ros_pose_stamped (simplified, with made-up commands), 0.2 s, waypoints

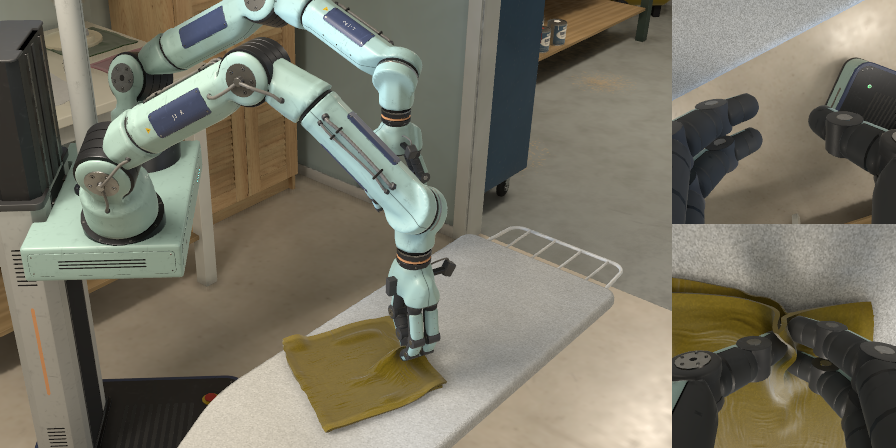R 617 -524 925, 0 0 -100, 38 -93 0, 0, tips 0 -9 177, 15 12 179, -15 12 179. L 622 -155 1026, 0 0 -100, -92 -38 0, 39, tips 0 31 177, 15 -30 178, -15 -30 178. Camera 419 -1880 1950, 4 87 -49, 100 -5 0
right_pose: {position: {x: 0.6168, y: -0.5242, z: 0.9254}, orientation: {x: -0.981, y: -0.192, z: -0.001, w: 0.001}}
right_gripper: {position: 0.0000}
right_thumb: {thumb_x: 0.0000, thumb_y: -0.0085, thumb_z: 0.1771}
right_index: {index_x: 0.0152, index_y: 0.0118, index_z: 0.1785}
right_middle: {middle_x: -0.0152, middle_y: 0.0119, middle_z: 0.1787}
left_pose: {position: {x: 0.6217, y: -0.1549, z: 1.0260}, orientation: {x: -0.832, y: 0.555, z: -0.001, w: 0.001}}
left_gripper: {position: 0.0385}
left_thumb: {thumb_x: 0.0000, thumb_y: 0.0314, thumb_z: 0.1768}
left_index: {index_x: 0.0152, index_y: -0.0295, index_z: 0.1783}
left_middle: {middle_x: -0.0152, middle_y: -0.0296, middle_z: 0.1779}

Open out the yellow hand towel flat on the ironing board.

right_pose: {position: {x: 0.6112, y: -0.5272, z: 0.9460}, orientation: {x: -0.981, y: -0.192, z: 0.000, w: 0.001}}
right_thumb: {thumb_x: 0.0000, thumb_y: 0.0044, thumb_z: 0.1712}
right_index: {index_x: 0.0152, index_y: 0.0020, index_z: 0.1747}
right_middle: {middle_x: -0.0152, middle_y: 0.0008, middle_z: 0.1745}
left_pose: {position: {x: 0.6215, y: -0.1549, z: 1.0261}, orientation: {x: -0.832, y: 0.555, z: -0.001, w: 0.001}}
left_thumb: {thumb_x: 0.0000, thumb_y: 0.0318, thumb_z: 0.1770}
left_index: {index_x: 0.0152, index_y: -0.0299, index_z: 0.1784}
left_middle: {middle_x: -0.0152, middle_y: -0.0302, middle_z: 0.1782}
